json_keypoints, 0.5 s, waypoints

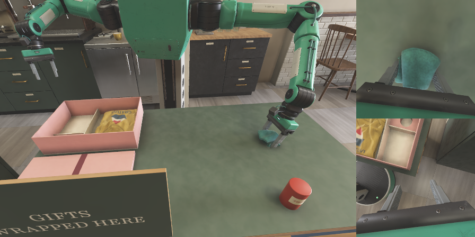R 359 -494 218, 30 22 -93, 66 -75 3, 65. L 376 569 14, 10 -25 -96, -92 -38 0, 72. Base. Camera 985 304 541, -77 -18 -61, -21 98 -2
{"right": {"points": [323.1, -520.9, 329.7, 330.5, -462.6, 216.9, 386.9, -525.9, 219.7]}, "left": {"points": [363.3, 599.5, 129.7, 333.3, 551.4, 14.3, 418.4, 586.5, 14.3]}, "base": [0.0, 0.0, 0.000]}

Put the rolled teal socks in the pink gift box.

{"right": {"points": [323.2, -520.7, 329.8, 330.5, -462.4, 216.9, 386.9, -525.7, 219.7]}, "left": {"points": [362.9, 599.9, 128.9, 335.7, 552.6, 13.6, 415.4, 586.3, 13.5]}, "base": [0.1, -0.1, 0.000]}
